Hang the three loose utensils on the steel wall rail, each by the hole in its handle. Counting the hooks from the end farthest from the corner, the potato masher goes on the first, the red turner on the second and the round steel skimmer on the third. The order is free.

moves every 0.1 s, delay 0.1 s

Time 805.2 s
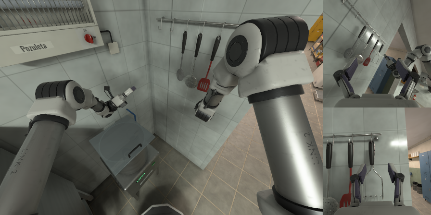C543 R577560373555447564576500435057e546515309 L459587385579448531505455411096e422552320

hold
hold
hold
hold
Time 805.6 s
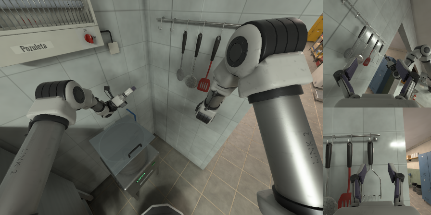C543 R578561372555446564575500434057e547516310 L459586385579448531505455411096e422552320

hold
R501500498
R502500499
hold
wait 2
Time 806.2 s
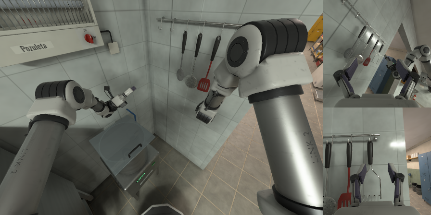C543 R578561372555446564575500434057e548516310 L459586385579448531505455411096e422552320

hold
hold
R500499498
hold
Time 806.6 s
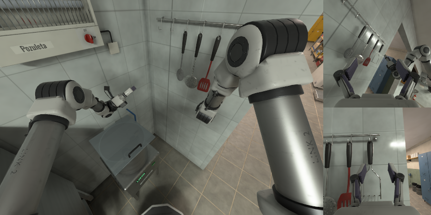C543 R578561372555446564575500434057e548516310 L459586385579448531505455411096e422552320

hold
hold
hold
hold
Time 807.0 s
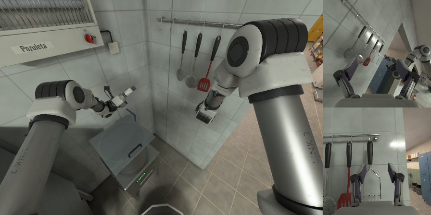C543 R578561372555446564575500434057e547516310 L459586385579448531505455411096e422552320

done
